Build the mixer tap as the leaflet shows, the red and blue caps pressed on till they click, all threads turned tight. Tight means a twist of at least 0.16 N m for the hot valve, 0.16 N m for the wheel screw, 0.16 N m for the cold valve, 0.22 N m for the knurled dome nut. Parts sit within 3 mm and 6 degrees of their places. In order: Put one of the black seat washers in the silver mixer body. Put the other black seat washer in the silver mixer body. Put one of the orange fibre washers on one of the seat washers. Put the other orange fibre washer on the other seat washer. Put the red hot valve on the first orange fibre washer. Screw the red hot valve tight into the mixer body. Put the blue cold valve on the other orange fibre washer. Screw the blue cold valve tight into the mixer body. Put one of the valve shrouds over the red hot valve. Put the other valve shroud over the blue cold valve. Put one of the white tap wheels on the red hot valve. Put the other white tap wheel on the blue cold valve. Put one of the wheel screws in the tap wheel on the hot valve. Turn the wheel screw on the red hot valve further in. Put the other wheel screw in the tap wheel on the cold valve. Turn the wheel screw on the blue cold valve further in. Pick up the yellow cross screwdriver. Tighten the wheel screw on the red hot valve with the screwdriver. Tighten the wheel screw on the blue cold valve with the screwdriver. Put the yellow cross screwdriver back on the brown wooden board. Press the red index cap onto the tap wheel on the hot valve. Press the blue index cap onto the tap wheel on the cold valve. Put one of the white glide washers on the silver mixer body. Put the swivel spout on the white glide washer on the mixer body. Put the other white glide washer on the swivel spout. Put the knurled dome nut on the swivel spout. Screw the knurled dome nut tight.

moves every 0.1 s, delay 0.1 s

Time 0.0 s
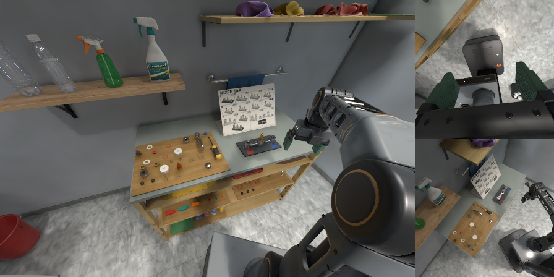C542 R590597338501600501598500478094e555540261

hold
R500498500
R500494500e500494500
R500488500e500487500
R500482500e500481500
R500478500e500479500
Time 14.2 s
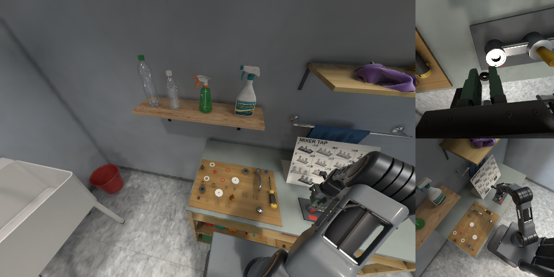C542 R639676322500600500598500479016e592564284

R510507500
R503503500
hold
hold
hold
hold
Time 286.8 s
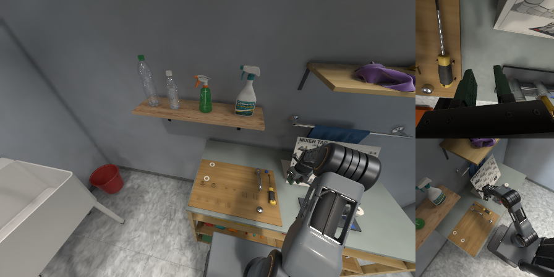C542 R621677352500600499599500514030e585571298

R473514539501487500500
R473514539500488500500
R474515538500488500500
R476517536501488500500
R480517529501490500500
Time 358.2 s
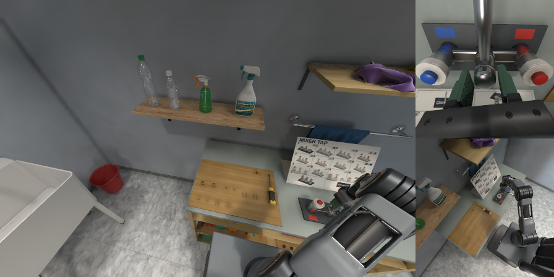C542 R663676316501600500400501491041e605575281

R500500500500449500500
R500500500500449501500
R500500500500449501500
R500500500501449500500
R500500500501449500500
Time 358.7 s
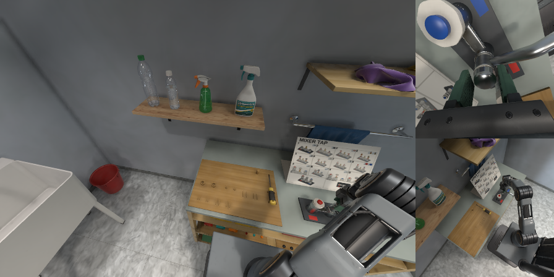C542 R663676316500600500451500413041e605575281

R500500500500449500500
R500500500500449500500
R500500500500449500500
R500500500500449500500
R500500500500449500500
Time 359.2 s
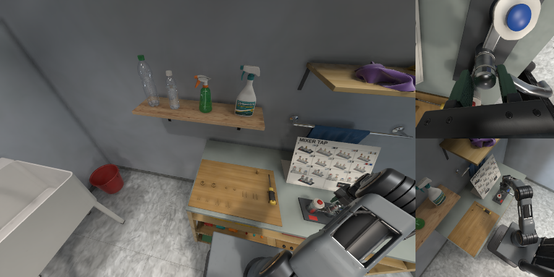C542 R663676316500600500544500410041e605575281

R500500500500449500500
R500500500500449500500
R500500500501448500500
R500500500501449500500
R500499500500449500500
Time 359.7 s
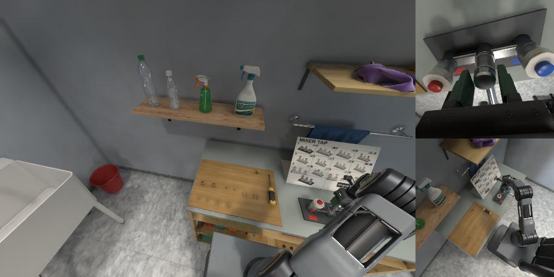C542 R663676316500600501599500486041e605575281

R500499500500449500500
R500500500500449500500
R500500500500449500500
R500500500500449500500
R500500500501449500500
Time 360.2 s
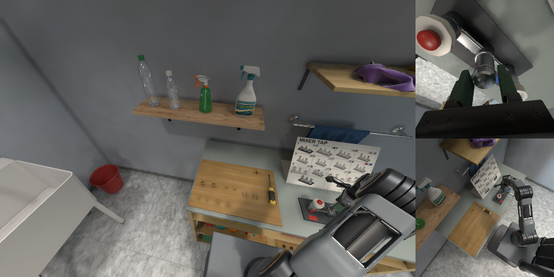C542 R663676316500600500568500573041e605575281

R500500500501449500500
R500500500500449499500
R500500500500452499482
R500500500500467500500
R500500500500485500500
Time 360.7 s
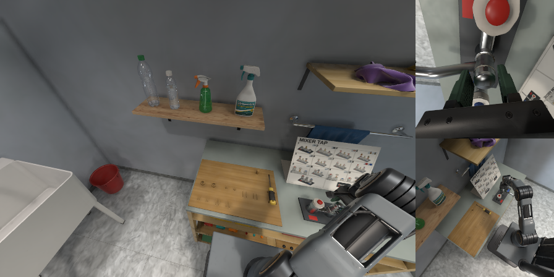C542 R663676317501600500488500599041e605575281

R500500500500495500500
hold
hold
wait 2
R500500500500522500500
R500500500500544500500
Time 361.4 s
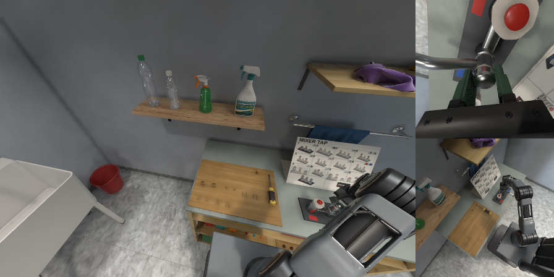C542 R663676316501600500466500594033e605575281

R500500500500551500500
R500500500500551500500
R500500500500552500500
R500500500500552500500
R500500500500551500500
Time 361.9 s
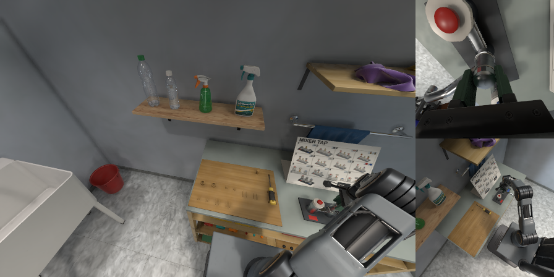C542 R663676316501600500553500585033e605575281

R500500500500551500500
R500500500500552500500
R500500500500552500500
R500500501500552500500
R500500501500552500500
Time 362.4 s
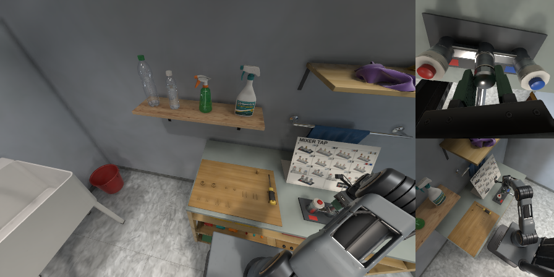C542 R663676316501600500600499503033e605575281

R500500501500551500500
R500500500500551500500
R500500500500552500500
R501500500500552500500
R501500500500551500500
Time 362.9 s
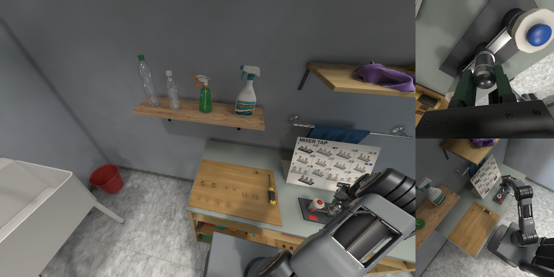C542 R663676316501600500558500419033e605575281

R501500500500552500500
R501500500500552500500
R501500500500552500500
R501500500500551500500
R500500500500551501500
